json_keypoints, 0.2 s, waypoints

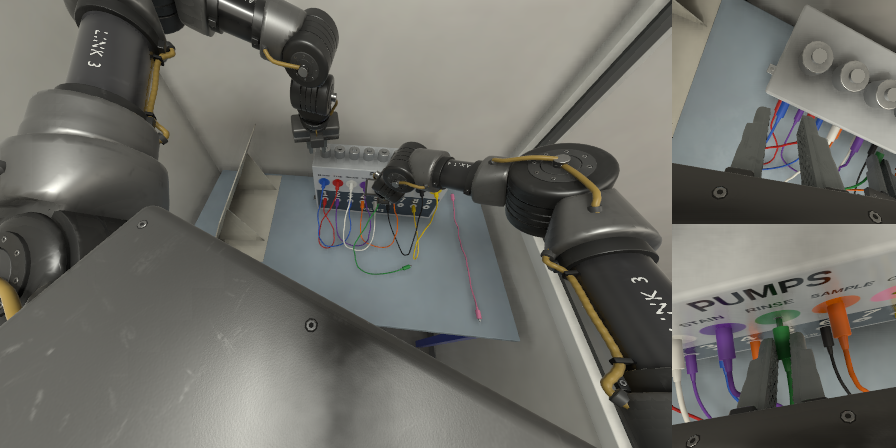R 610 132 1027, 53 22 -82, 38 -93 0, 12. L 544 324 1182, 30 20 -93, 58 -82 1, 25. Base. Head 28 58. Camera 110 32 1611, 46 25 -85, 47 -88 0
{"right": {"points": [546.8, 105.7, 1125.2, 604.3, 146.6, 1026.9, 616.5, 116.7, 1026.9]}, "left": {"points": [508.8, 299.1, 1294.0, 557.3, 305.3, 1182.2, 531.6, 341.9, 1182.0]}, "base": [0.0, 0.0, 0.000], "head": [0.489, 1.018]}

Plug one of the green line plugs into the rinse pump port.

{"right": {"points": [557.9, 110.1, 1125.4, 617.7, 145.8, 1027.2, 625.2, 127.2, 1027.0]}, "left": {"points": [508.2, 299.4, 1293.5, 557.5, 305.3, 1182.0, 532.2, 342.1, 1181.7]}, "base": [0.0, 0.1, 0.000], "head": [0.489, 1.015]}
